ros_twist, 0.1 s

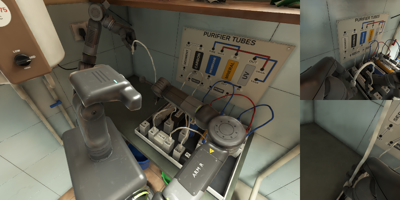R 404 236 1047, -13 26 -96, 87 49 2, 6, tips 15 37 124, 24 57 125, 6 58 125, -10 42 56, -22 42 51. L 354 384 1325, -3 -60 -80, -100 5 0, 2, tips 15 -35 125, 16 -58 126, 7 -45 63, -10 -44 56, -22 -42 51. Base. Camera 28 -249 1569, 43 63 -65, 82 -57 0

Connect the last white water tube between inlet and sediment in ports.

right_twist: {linear: {x: 0.007, y: -0.020, z: 0.075}, angular: {x: -0.01, y: -0.04, z: 0.20}}
right_gripper: {position: 0.000}
right_thumb: {thumb_x: 0.000, thumb_y: 0.000, thumb_z: 0.000}
right_index: {index_x: 0.000, index_y: 0.000, index_z: 0.000}
right_middle: {middle_x: 0.000, middle_y: 0.000, middle_z: 0.000}
right_ring: {ring_x: 0.000, ring_y: 0.000, ring_z: 0.000}
right_little: {little_x: 0.000, little_y: 0.000, little_z: 0.000}
left_twist: {linear: {x: 0.038, y: -0.150, z: -0.054}, angular: {x: 0.04, y: -0.04, z: -0.43}}
left_gripper: {position: 0.000}
left_thumb: {thumb_x: 0.000, thumb_y: 0.000, thumb_z: 0.000}
left_index: {index_x: 0.000, index_y: 0.000, index_z: 0.000}
left_middle: {middle_x: 0.000, middle_y: 0.000, middle_z: 0.000}
left_ring: {ring_x: 0.000, ring_y: 0.000, ring_z: 0.000}
left_little: {little_x: 0.000, little_y: 0.000, little_z: 0.000}
cmd_vel: {linear: {x: 0.000, y: 0.000}, angular: {z: 0.00}}
